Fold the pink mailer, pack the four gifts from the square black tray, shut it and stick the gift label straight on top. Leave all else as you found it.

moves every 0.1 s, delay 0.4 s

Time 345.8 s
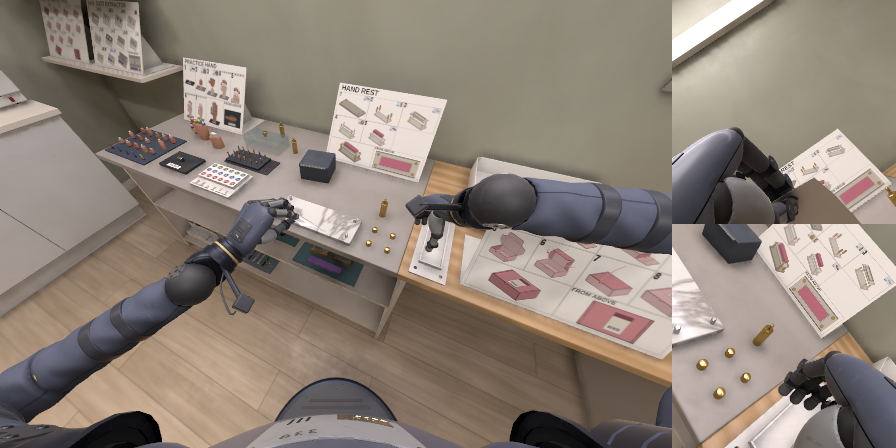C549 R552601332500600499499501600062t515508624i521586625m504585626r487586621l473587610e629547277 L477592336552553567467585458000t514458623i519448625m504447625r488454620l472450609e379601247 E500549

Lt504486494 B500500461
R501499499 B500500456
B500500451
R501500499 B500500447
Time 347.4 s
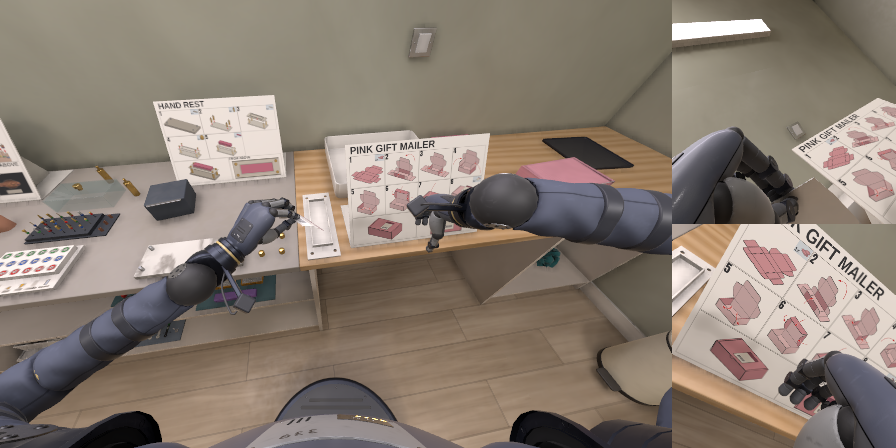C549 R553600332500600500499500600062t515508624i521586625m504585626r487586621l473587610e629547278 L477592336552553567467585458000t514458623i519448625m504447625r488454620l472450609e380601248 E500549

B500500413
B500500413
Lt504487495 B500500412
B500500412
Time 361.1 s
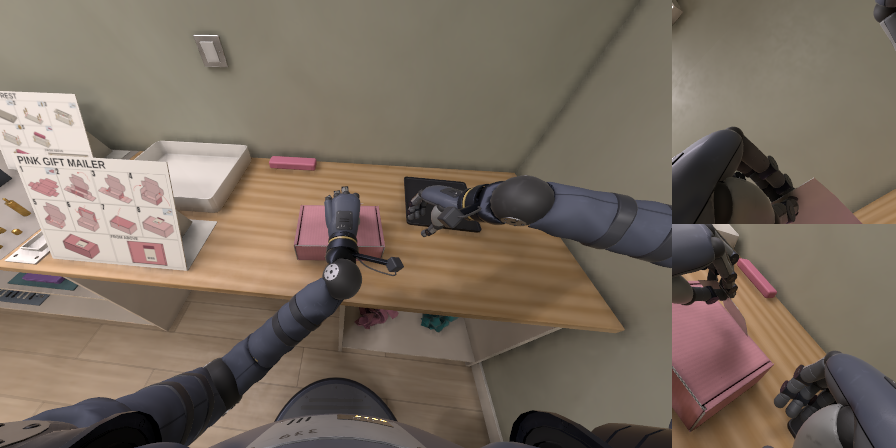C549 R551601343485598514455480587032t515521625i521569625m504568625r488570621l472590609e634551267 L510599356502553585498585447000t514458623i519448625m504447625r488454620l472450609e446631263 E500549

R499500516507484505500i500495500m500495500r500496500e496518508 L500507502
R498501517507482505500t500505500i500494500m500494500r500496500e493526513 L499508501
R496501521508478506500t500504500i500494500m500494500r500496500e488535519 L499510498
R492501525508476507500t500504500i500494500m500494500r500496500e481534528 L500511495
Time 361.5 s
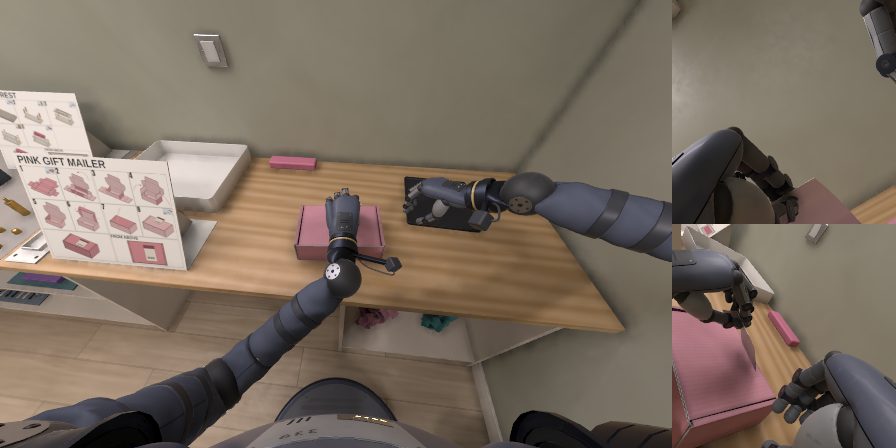C549 R550601350471594519433466566021t515526625i521563626m504561626r488565621l472590609e634552269 L510602357503553585498585447000t514458623i519448625m504447625r488454620l472450609e446631263 E500549

R486503523507478507500t500505500i500494500m500495500r500496500e476525534 L500512493
R478503519505481506500t500505500i500495500r500495500e473519535 L499512491501500500500
R467505514503483504500t500505500r500495500 L499513490502500499500
R458508510501484503500t500505500r500495500 L500513491502500499500
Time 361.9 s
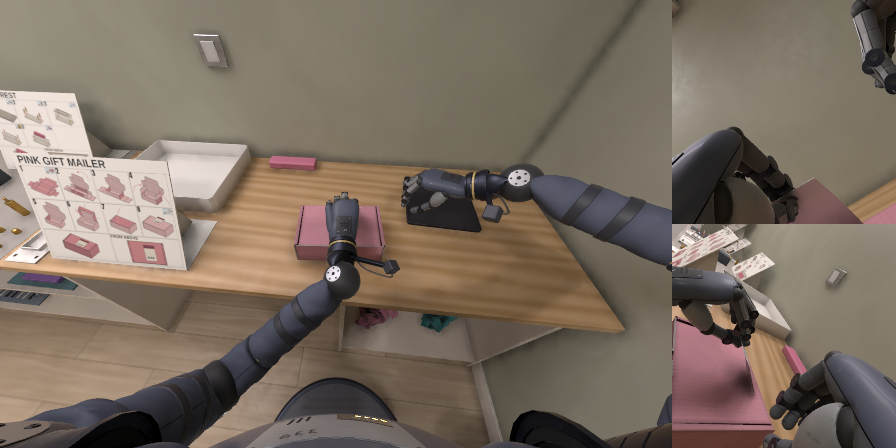C549 R548601358458589519421454541009t515532625i521556626m504554626r488561621l472590609e628565277 L510606357503553584498585447000t514458623i519448625m504447625r488454620l472450609e444631261 E500549

R453510508500486503500t500505500r500495500e461521532 L500514493502500500500
R454512506500488503500t500505500e462519527 L499514494502500500500
R461514503500492502500t500506498i500496499m500498499 L499513494
R469515501500496501500t501514495i499492497m500496498 L500511495
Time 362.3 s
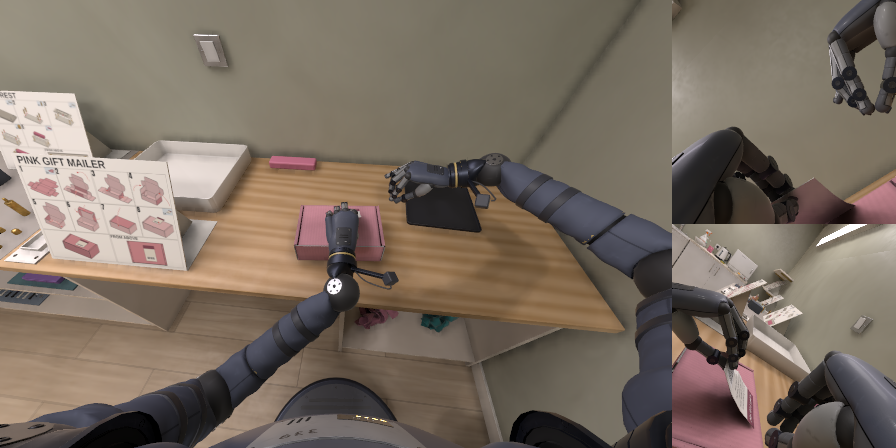C549 R536603366447584510417446515000t515537625i521551626m504550626r488555622l472590609e615572292 L510611353503552585498585448000t514458623i519448625m504447625r488454620l472450609e443633257 E500549

R476518500 L500509496
R482521501t501506497i499495498m500499499 L500508497
R488523501t501501499i500498499m500501500
R492522501
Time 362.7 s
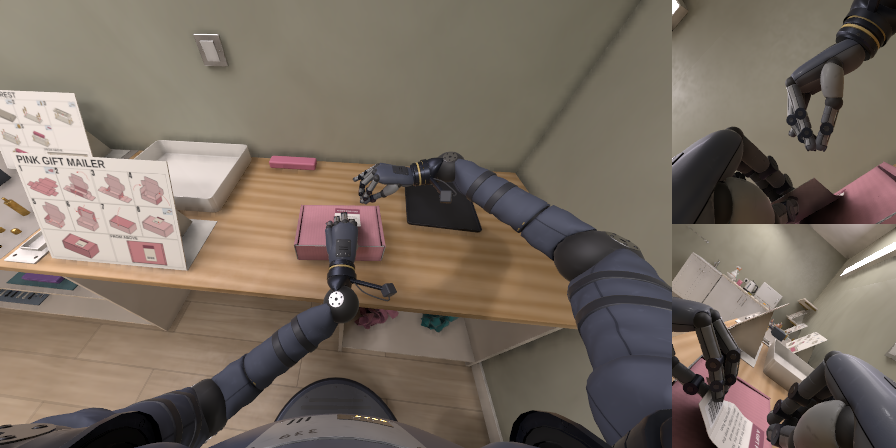C549 R518608367443582501418443502000t515541625i521551626m504550625r488551622l472590609e602579301 L510617350503550586498587450000t514458623i519448625m504447625r488454620l472450609e441633253 E500549

R496518501
R499515500
R500512500m500499500e497502501
R500512500t501510496i500492497m500497499
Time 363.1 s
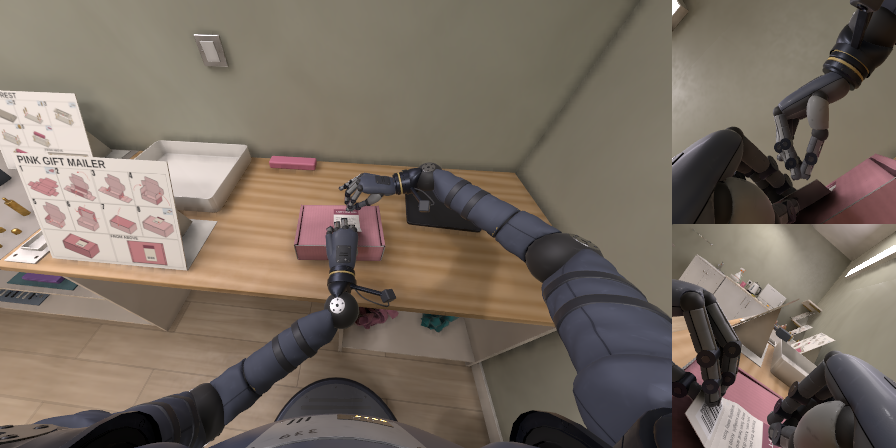C549 R511617368442582501418442502000t515541624i521551626m504549625r488551621l472590609e596584302 L510619349503550587498587450000t515459623i519448625m504447624r488452621l472450609e440633253 E500549

R499511500t503522489i499483493m501493496l500499500
Rt504530481i498476488m501489494l500498501
Rt504525486i494479490m501489495r500496500 Lm500503498r500502499
Rt502511494i494488494m501492497l500498500
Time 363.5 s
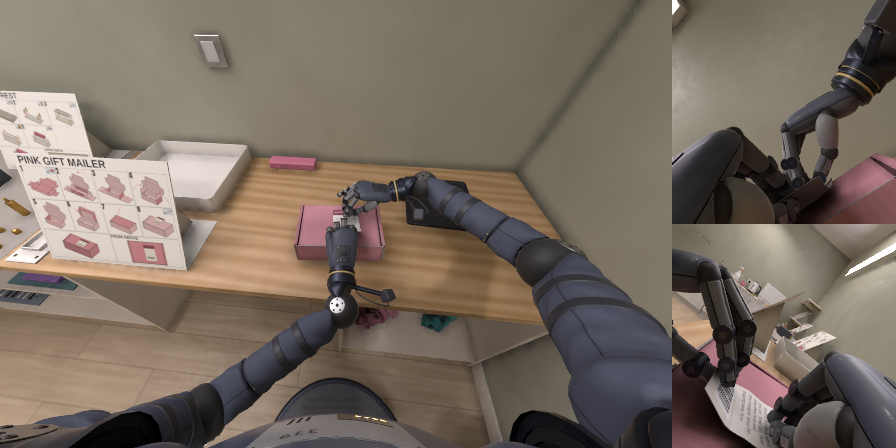C549 R511622368442581501419442502000t515545622i521553626m504550625r488551621l472590609e595586303 L510619350503550587498587450000t515459623i519448625m504448624r488452621l472450609e440633253 E500549

R502509501499500498500t504503499i498491496m502494499l501500500 Lt501491497i501509496m500502499
Rt504500501i498492497m502496499 Lt500498499i500502499m500501500r501500500
Rt503495503i499495498m502497500l501500500 L500499501t500501500i500499500m500499500r500498500l500499500
Rt502490505i499496499m501499500l500501500 Lt500503500i499498500m500498500r500497500l500497500
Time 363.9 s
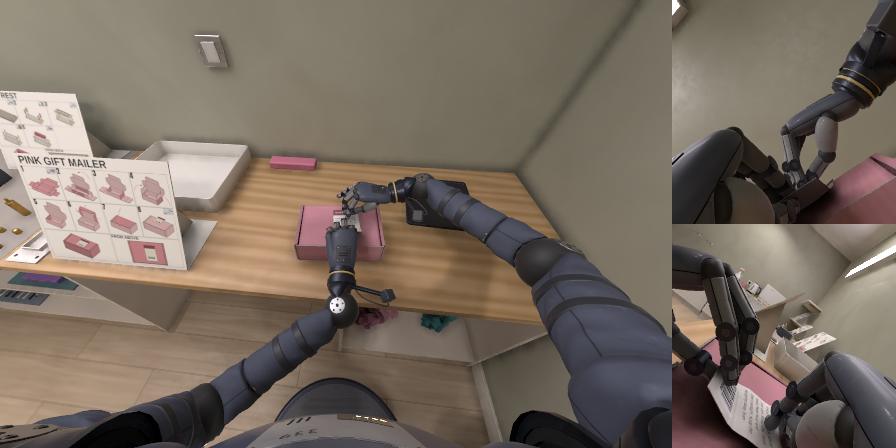C548 R510622368442581502419442501000t513558616i521545623m502548623r488549622l472588609e595586303 L510619350503550587498587450000t515459623i519448625m503448624r488453621l472450609e441633253 E500549

Rt502491504i499495498 L500499501t500503500i499497500m500496500r500495500l500496500
Rt501489505i499497498m500499500 L500498501t500506500i499493500m500494500r500492501l500493500
Rt501488506i499497498m500499501 Lt500510501i501490500m500492501r500491500l500486500
Rt500488505i500497498 L500498501t500511500m501493501r500491500l500489500
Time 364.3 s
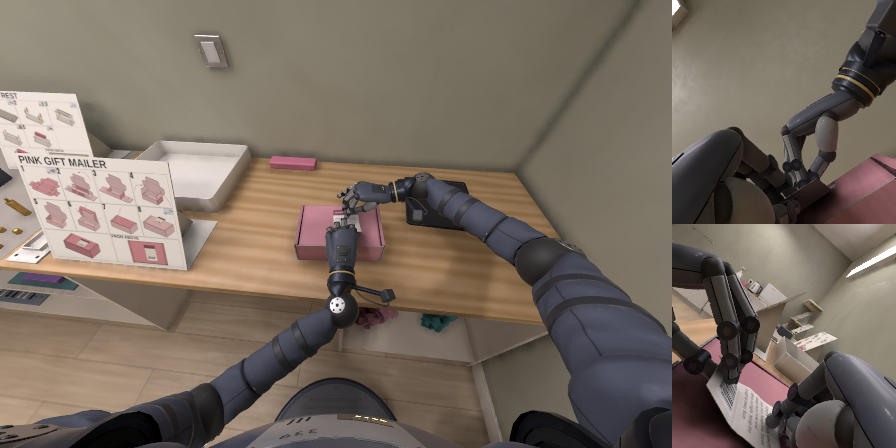C548 R511622368442581502419442501000t514555618i522549625m503548624r488547621l473588610e595586303 L510619350503550587498587450000t515460623i519447625m503447624r488452621l472450609e441633253 E500549

Ri500497499 Lt500509500i502495500r499492500l500492500
Rt499489504 L500498501t500506500
Ri500498499 Li501500500
Rt498489503 L500499501m500499500
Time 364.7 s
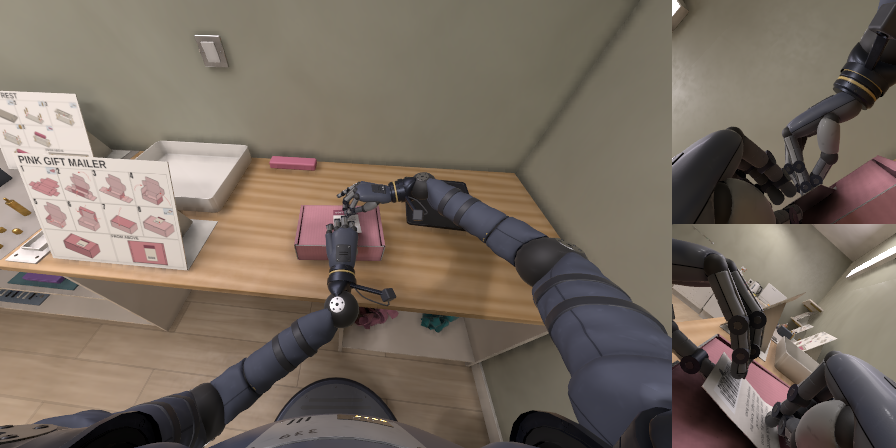C548 R510622368442581502419442501000t514554619i523549625m503548625r488547621l472590609e595586303 L510618350503550587498587450014t515468624i519439625m503440624r488443621l472439609e441633254 E500549

Rt498488503m500500501 Lt499500500
Ri500499500 L500500501t500499500
Rt497489504 L500500501t499498500
Rt497489504i501500500 Lt499497500
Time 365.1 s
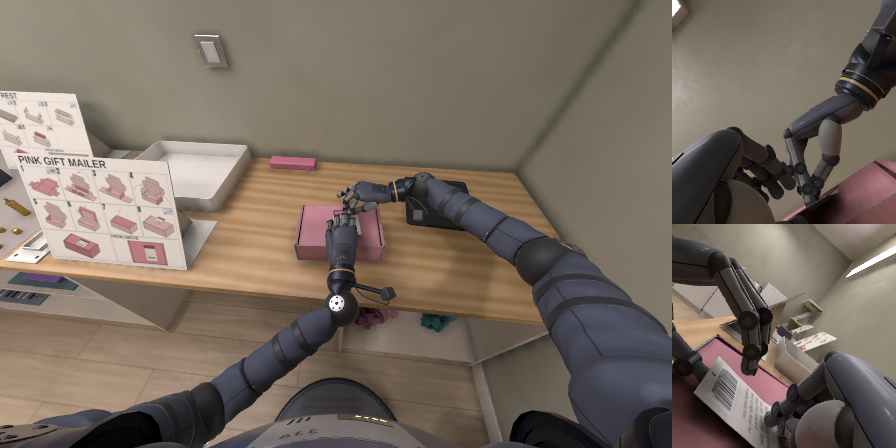C548 R511622368442581502419442501000t514554619i524548625m503547625r488547621l472590609e595586303 L510618350503550587498587450024t515475624i521436625m504437625r487436621l472434609e441633254 E500549

hold
Rt496489503i501501500 Lt500498500
Lt500498500
L500502503
